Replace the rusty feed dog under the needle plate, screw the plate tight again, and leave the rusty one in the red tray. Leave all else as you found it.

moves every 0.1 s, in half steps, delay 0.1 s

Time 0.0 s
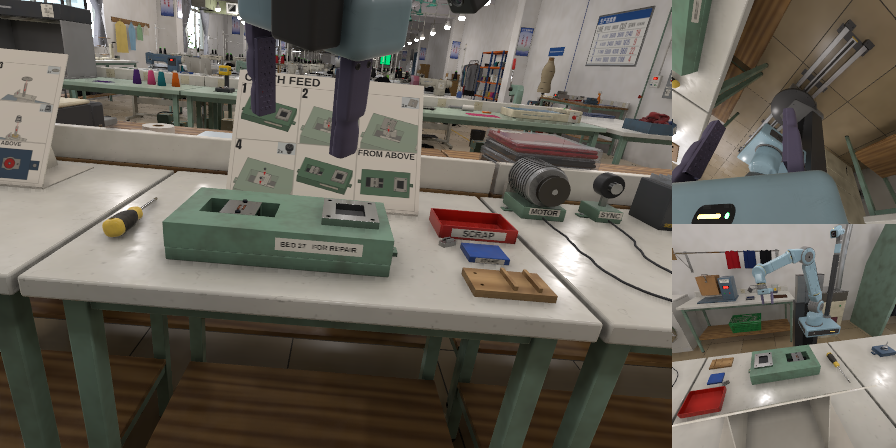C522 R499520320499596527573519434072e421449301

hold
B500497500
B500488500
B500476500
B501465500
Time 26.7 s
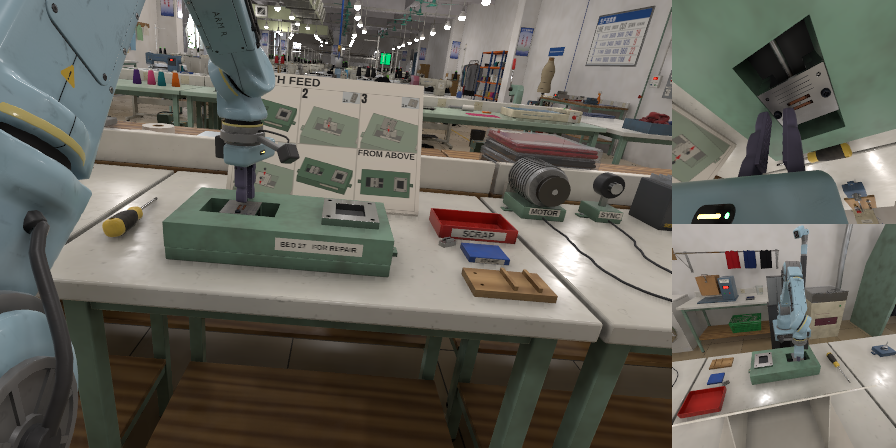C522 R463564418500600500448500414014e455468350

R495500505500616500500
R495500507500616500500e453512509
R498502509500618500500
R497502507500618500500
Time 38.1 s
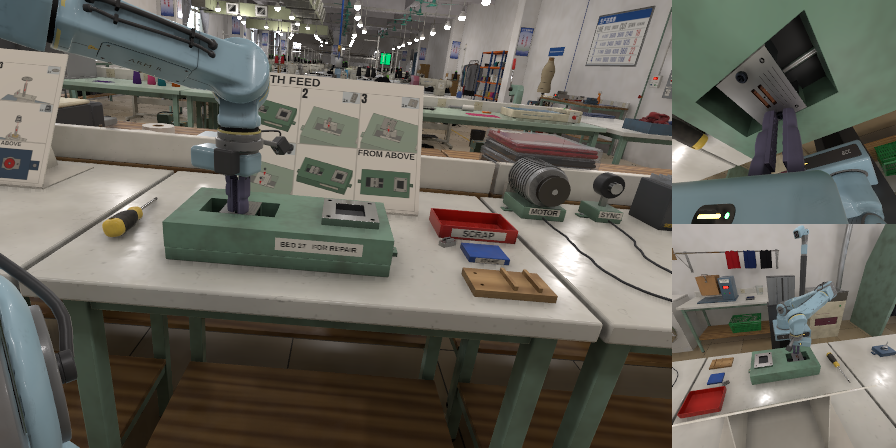C522 R465564407500600500598500483007e407491354

R502500502498380500500
R500500502498382500500
R500500502498382500500e546454487
R500500502498382500500
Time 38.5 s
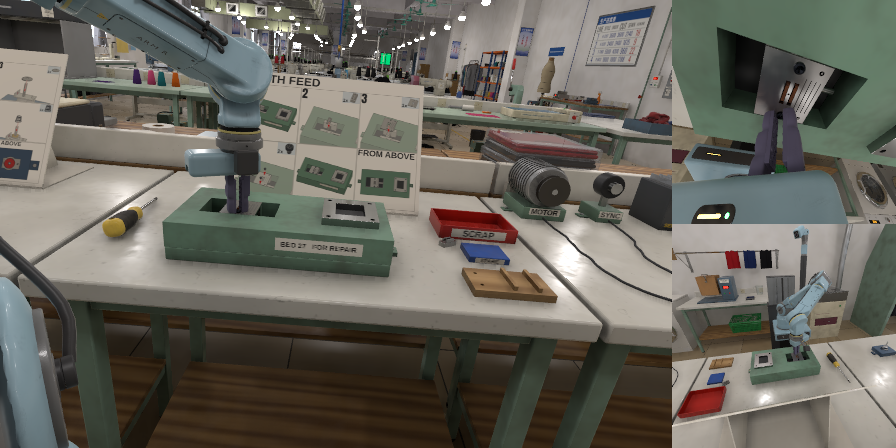C522 R464565407500600500575500566007e417480350

R500500502500380498500
R500500500500384498500
R500500500500384500500
R500500500500384500500
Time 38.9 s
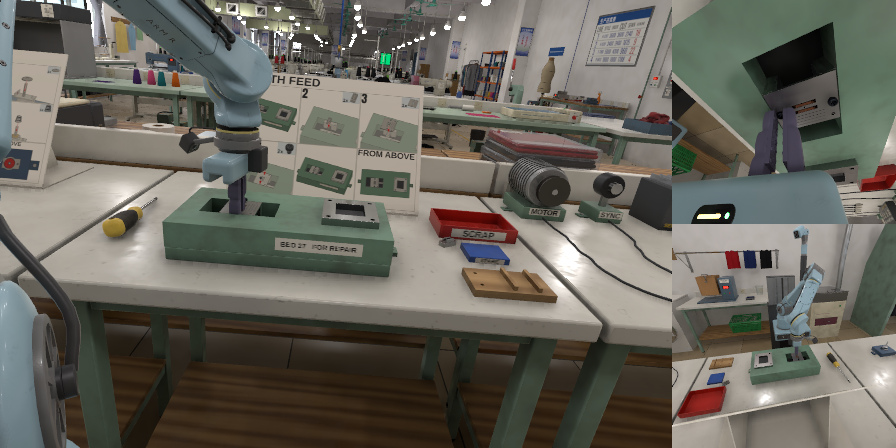C522 R464565407500600500496500600007e428471347

R500500500500382498500
R500498498500380498500e541478491
R500498498500384500500
R500498498500382500500
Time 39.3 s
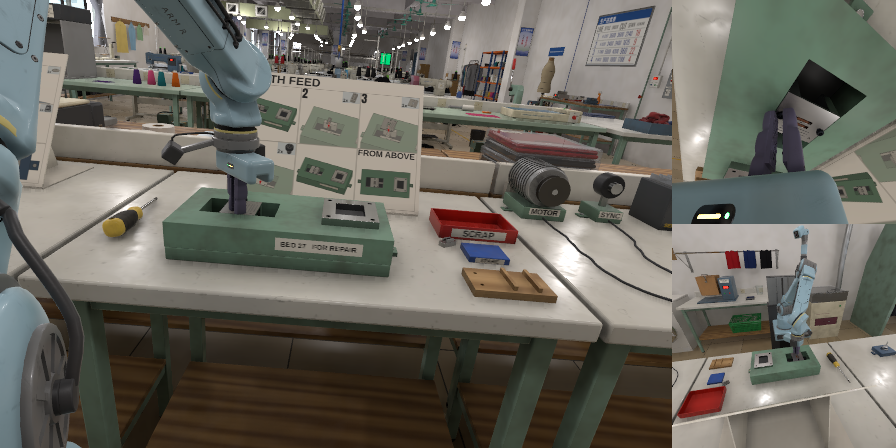C522 R463565407500600499427500569007e436467346

R502498498502382500500
R502498498502384500500
R502498498500382500500
R503498497500384500500
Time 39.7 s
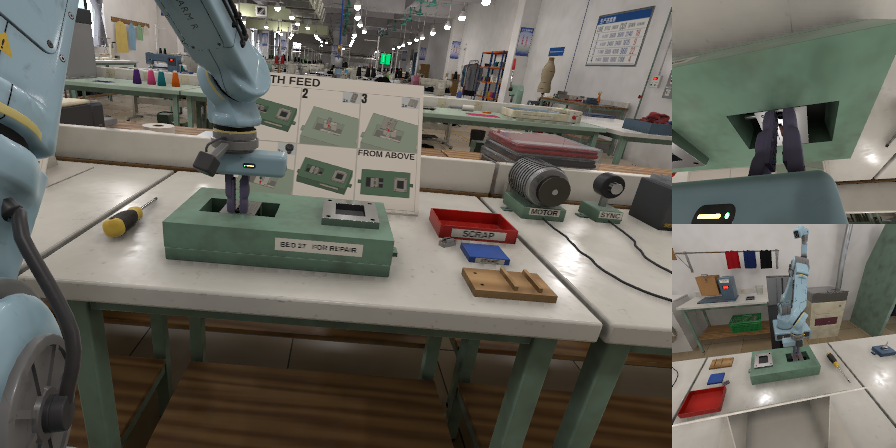C522 R463565406500600499403500476007e448463344

R503498497502382500500e535492492
R503498497502384500500
R504498499500384500500
R504498499500386500500
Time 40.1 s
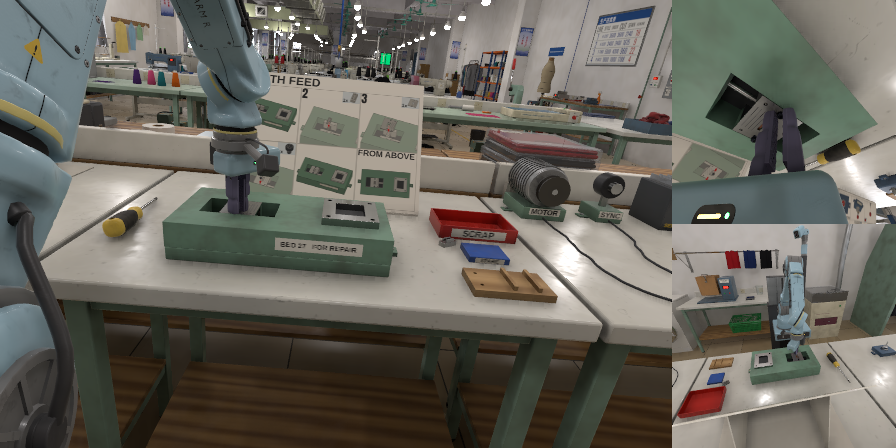C522 R464565405500600500459500409007e457462342

R504498499500384500500
R504498499500382500500
R504498501500386500500
R504498501500392500500
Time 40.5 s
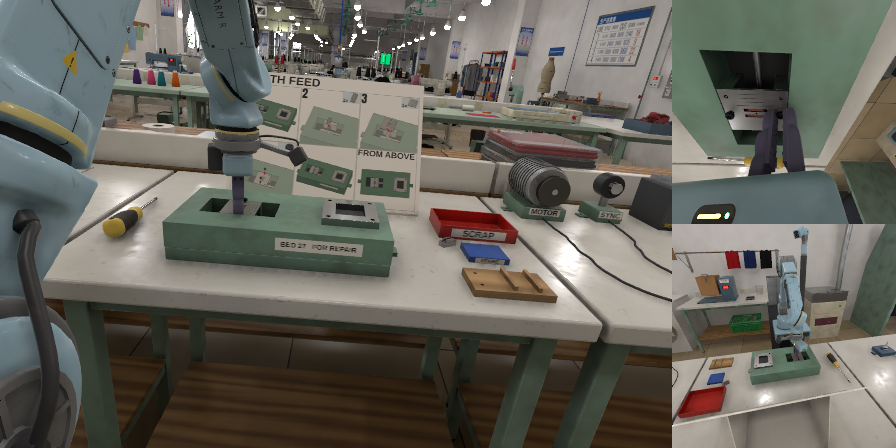C522 R464565406501600500545500410007e466462342

R504498499498434500500
hold
R502498498500498500500
hold
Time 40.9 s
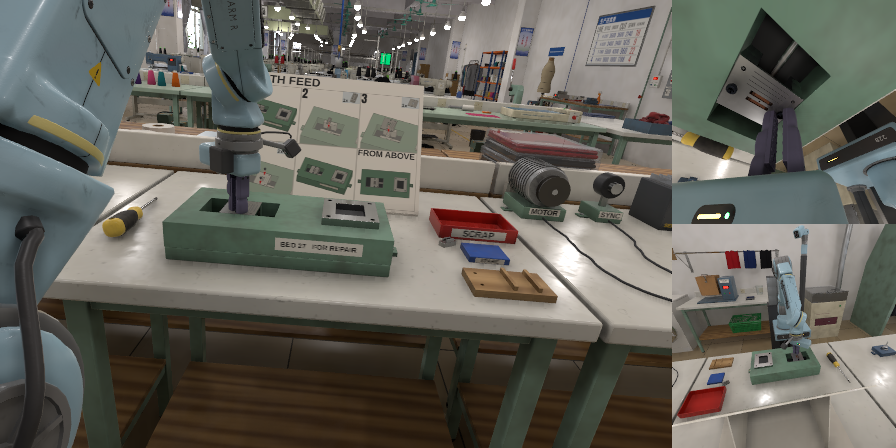C522 R465565406500600500577500436007e469462342

hold
R501498496500550500510
R500498492500598500507e463494498
R498498492498614500500e454494498
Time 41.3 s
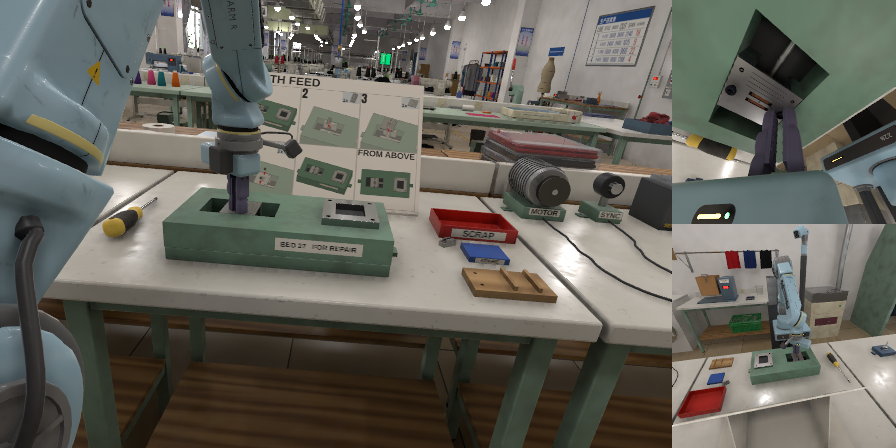C522 R465565405500600500559500419010e465462341

R495500495500614500500
R494502499500614500500
R492500500500618500500
R493500504500618500500
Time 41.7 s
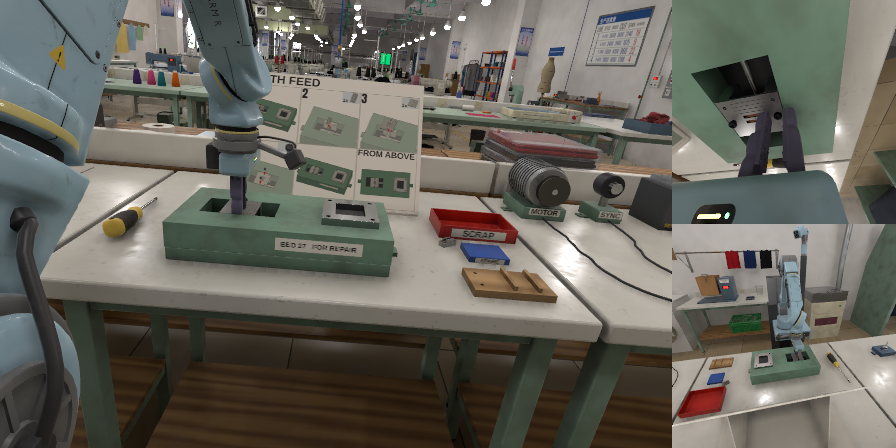C522 R464564405500600500476500403014e456461342

R493500504500618500500
R495502505500618500500
R497502507500616500500e453510509
R498500509500618500500
